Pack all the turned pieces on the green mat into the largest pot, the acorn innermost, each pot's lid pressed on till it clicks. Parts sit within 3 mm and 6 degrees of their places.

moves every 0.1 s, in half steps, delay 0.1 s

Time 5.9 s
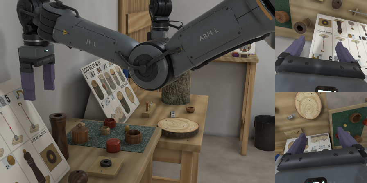C515 R521562576500600500476500403094e586457585 L435562470500600500476500403094e509531424

hold
R500494500 L500494500
R500480500e500482500 L500480500e500482500
R500464500e500464500 L500464500e500464500
R498454502e500456500 L498452500e500454500
R500452500e502456500 L500452500e500456500
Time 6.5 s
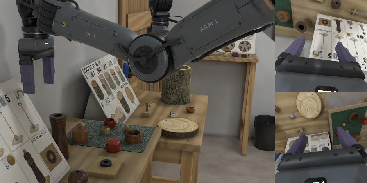C515 R521555576500600500476500403094e586451585 L435555470500600500476500403094e509525424

R500454500e502456500 L500454500e500458500
R500464500e498460500 L500464500e500460500
R500480500e496472502 L500480500e502470498
hold
hold
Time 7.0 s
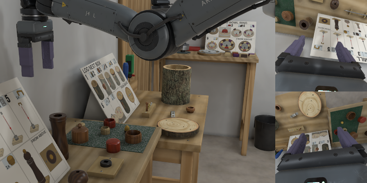C515 R521547576500600500476500403094e585442585 L435547470500600500476500403094e510516424

hold
hold
hold
B500500496
B500500485
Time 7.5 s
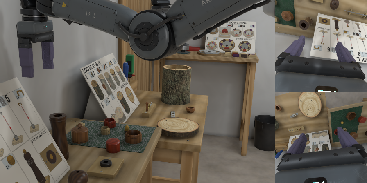C515 R522547576500600500476500403094e586442585 L435547471500600500476500403094e509516424

B500500471
B500500457
B500500446
B500500437
B500500431
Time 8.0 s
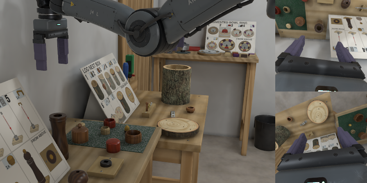C515 R542547586500600500462500408094e604442585 L441547494500600500462500408094e508516435

B500500429
B500500430
B500500433
B500500439
B500500449
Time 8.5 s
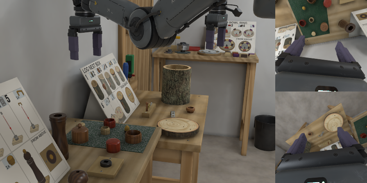C515 R585547595500600500437500422094e647442575 L462547535500600500437500422094e509516462

B500500460
B500500474
B500500488
B506498498
B520495501
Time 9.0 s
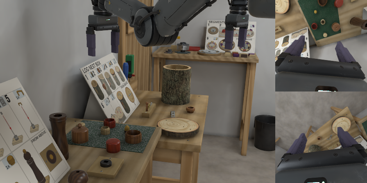C515 R598547595500600500431500428094e658442570 L470547546500600500431500428094e511516470

B535490501
B545487500
B550486500
B549486500
B542488500
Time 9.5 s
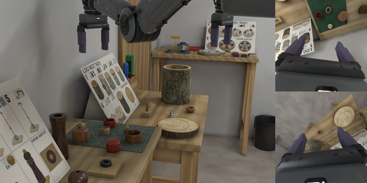C515 R586547614500600500431500428094e648442587 L459547565500600500431500428094e501516486

B530492500
B515496500
hold
hold
hold
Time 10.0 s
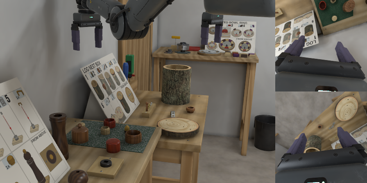C515 R580547624500600500431500428094e641442599 L453547575500600500431500428094e494516498

hold
R500500500
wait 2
L515516487500500500460
L530534475500498500460
L543556464500498500460
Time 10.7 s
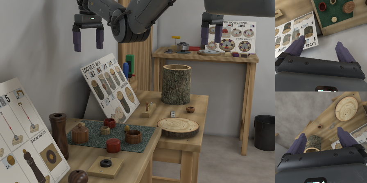C515 R580547624500600500431500428094e641442599 L455549573500600500431500428094e495518497

L550568460500498500500
L552576456498496500464
L550578458
L550578460500498498500
L550578460500498498500
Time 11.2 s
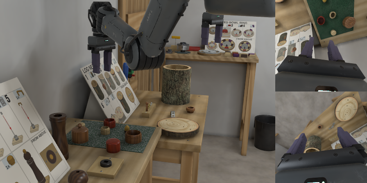C515 R580547624500600500431500428094e641442599 L470571561500600500433500426044e507538481

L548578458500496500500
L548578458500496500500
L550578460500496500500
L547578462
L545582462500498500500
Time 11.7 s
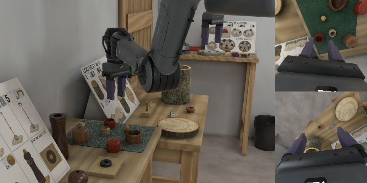C515 R580547624500600500431500428094e641442599 L484593550500600500435500424044e515547466

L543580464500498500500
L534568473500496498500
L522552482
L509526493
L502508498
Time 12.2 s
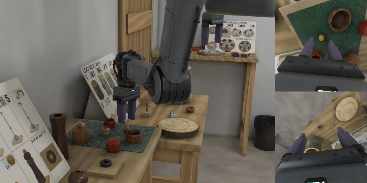C515 R580547624500600500431500428094e641442599 L491609543500600500437500422044e519551458

hold
hold
L504500498500492500500
L508498497500484500500
L510498497500476500500
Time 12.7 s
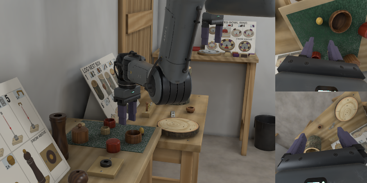C515 R580547624500600500431500428094e641442599 L492609543500600500442500419044e520551457

L510498497500468500500
L512496497500464500500
L512496495500466500500
L510496495500466502500
L510496495500466502500
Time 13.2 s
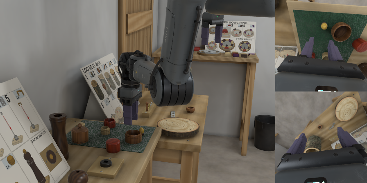C515 R580547624500600500431500428094e641442599 L495608542500600500470500404044e521551455

L512496497500466500500
L512496497500466498500
L512496495500466500500
L512496495500466500500
L512496495500466500500
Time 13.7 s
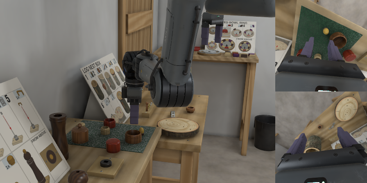C515 R580547624500600500431500428094e641442599 L499607541500600500503500400044e521552454

L512496497500466500500
L512498495498466500500
L512500495498466500500
L512502497500466500500
L510506497500466500500
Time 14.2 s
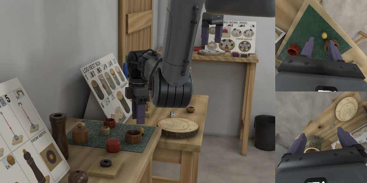C515 R580547624500600500431500428094e641442599 L502606540500600500536500407044e521552453

L508508497500466500500
L506510499500466500500
L504510498500466500500
L502508500500468500500
L500504500500480500500
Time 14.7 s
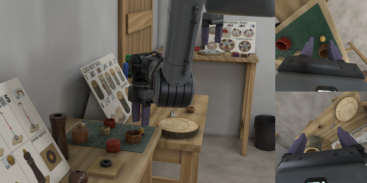C515 R580547624500600500431500428094e641442599 L504609539500600500564500423044e522552454

hold
hold
L500516496
L501528494
L503526494
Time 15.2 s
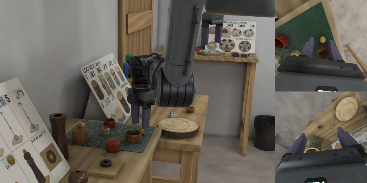C515 R580547624500600500431500428094e641442599 L504611539500600500566500425044e522552454

L500518498
hold
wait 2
L500500500500500500471
hold
hold
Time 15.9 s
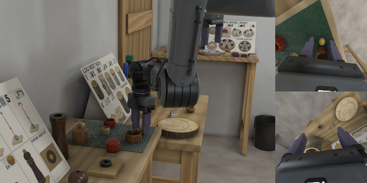C515 R580547624500600500431500428094e641442599 L504615538500600500566500425044e525552454

hold
hold
hold
L498490502
L496474502
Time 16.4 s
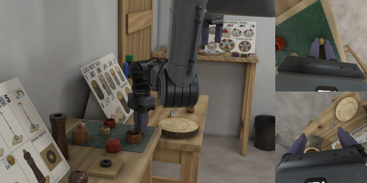C515 R580547624500600500431500428094e641442599 L504614538500600500566500425017e524552454

L480456502
L455440504
L433444508
L419464509
L411486510
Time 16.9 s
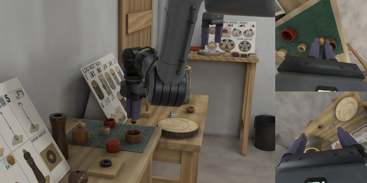C515 R580547624500600500431500428094e641442599 L492602540500600500566500425017e515551456

L409502510
L421516509
L443526505
L468524503
L488512501
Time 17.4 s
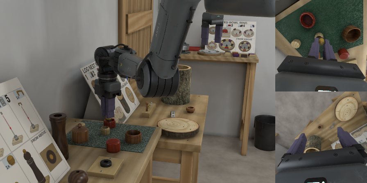C515 R580547624500600500431500428094e641442599 L472605542501600500566499425017e513548464

hold
hold
hold
L498504500
L496508500
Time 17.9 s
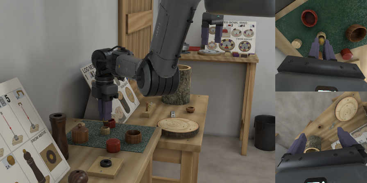C515 R580547624500600500431500428094e641442599 L471606542500600500566500425017e513548464

L496510500
L498512500
L500516500
L500520500
L500522498
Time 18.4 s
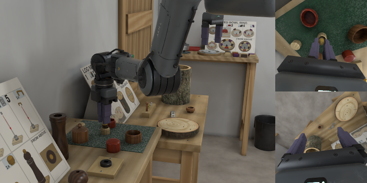C515 R580547624500600500431500428094e641442599 L471609542500600500566500425017e514547465

L500518500
L500514500
L500508500
L500504500
hold
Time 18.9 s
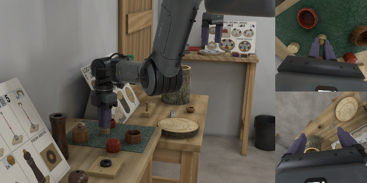C515 R580547624500600500431500428094e641442599 L471613542500600500566500425017e515547466

hold
hold
L500500500500500500535
hold
hold
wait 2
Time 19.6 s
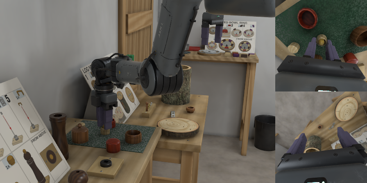C515 R580547624500600500431500428094e641442599 L471613542500600500566500425046e515547466

hold
hold
hold
L496488502
L490466503
L469456513
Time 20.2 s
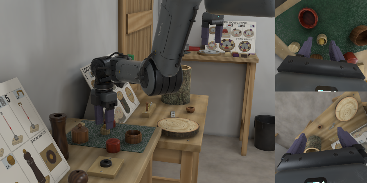C515 R580547624500600500431500428094e641442599 L470611542500600500566500425052e515547466

L442462523
L421478533
L415502535
L427522528
L450532520
